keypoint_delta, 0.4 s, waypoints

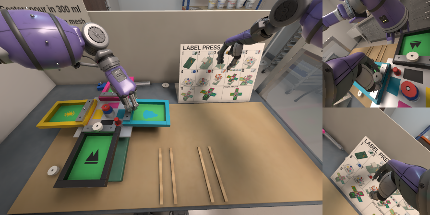R 281 237 454, 0 100 0, -30 0 96, 39, tips 15 20 124, 24 73 125, 6 74 125, -10 40 66. L -131 311 276, -1 100 0, -74 -1 67, 30, tips 14 -25 124, 24 -70 125, 6 -70 126, -10 -43 56. Base. Head -3 50. Camera 466, 0 76 65, 100 0 0

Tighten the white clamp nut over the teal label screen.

R500500500501500495499500504t500499500i500500500m500500500r500500500 L499500499485501457518500540t500500500i500500500m500500500r500501503 B500500500
